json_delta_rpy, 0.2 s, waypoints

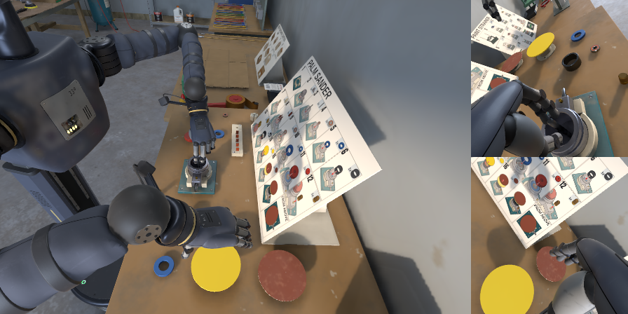R 564 -218 196, 0 0 -100, 79 61 0, 96, tips 15 -12 123, 21 106 124, 4 106 125, -13 107 122, -28 104 102. L 417 107 89, -1 -10 -99, -50 86 -8, 19, tips 15 -30 124, 25 -64 125, 7 -64 125, -10 -41 62, -21 -39 58. Base. Camera 624 -430 656, -10 70 -70, 98 20 6

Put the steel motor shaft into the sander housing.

{"right": {"position": {"x": 0.0, "y": -0.1, "z": -0.1}, "thumb": {"thumb_x": -0.1, "thumb_y": 0.0, "thumb_z": 0.0}}, "left": {"position": {"x": 0.0, "y": -0.1, "z": 0.2}, "grip": 0.26, "thumb": {"thumb_x": 0.0, "thumb_y": 2.0, "thumb_z": -0.1}, "index": {"index_x": -2.0, "index_y": -2.0, "index_z": 0.0}, "middle": {"middle_x": 0.0, "middle_y": -3.0, "middle_z": 0.0}, "ring": {"ring_x": 0.0, "ring_y": 1.7, "ring_z": 2.4}, "little": {"little_x": 0.3, "little_y": -0.2, "little_z": 0.5}}, "base": {"forward": 0.1, "left": 0.0, "turn_left": 0.0}}
